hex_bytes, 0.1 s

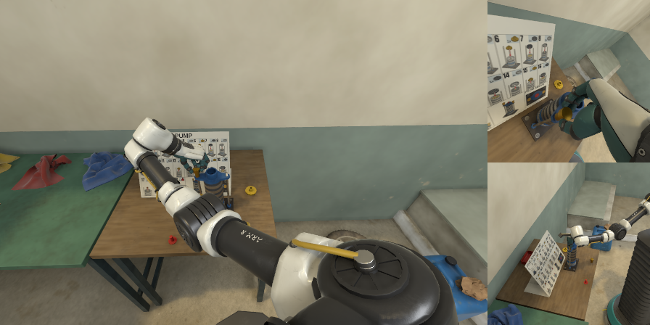R -177 512 557, 0 100 0, 87 0 48, 20, tips 15 30 124, 24 64 126, 6 64 125, -10 40 63, -21 39 56. Base. Head -42 41. Camera 756, 0 65 76, 100 0 0

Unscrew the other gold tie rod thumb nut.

8078017FF800800688F3A8008008008008008008008008008017FF7EE800800800800800800800800
